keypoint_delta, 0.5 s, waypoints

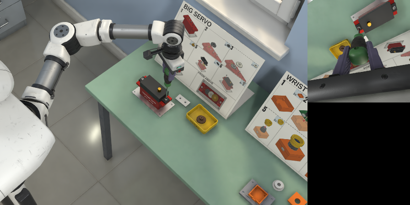R 116 1244 929, 0 100 1, -47 -1 88, 31. Camera 1494, 4 84 54, 100 -5 0

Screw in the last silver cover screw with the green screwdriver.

R501489500515499528486500468
